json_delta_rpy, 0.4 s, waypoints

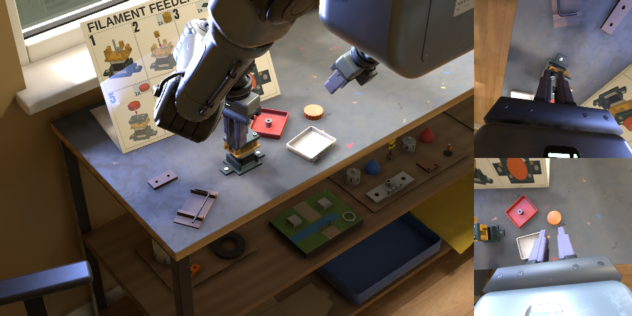R 389 -216 125, 54 5 -84, 9 -100 0, 22. L 406 48 90, 0 0 -100, 97 26 0, 13. Base. Camera -629 799 1148, 61 -44 -66, -60 -80 -2

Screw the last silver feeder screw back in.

{"right": {"position": {"x": -0.1, "y": 0.1, "z": -0.1}, "rotation": {"roll": 0.0, "pitch": 0.0, "yaw": -0.2}}, "left": {"position": {"x": 0.2, "y": -0.2, "z": 0.4}, "rotation": {"roll": 0.2, "pitch": -0.2, "yaw": 52.9}}, "base": {"forward": -0.1, "left": 0.5, "turn_left": 0.0}}
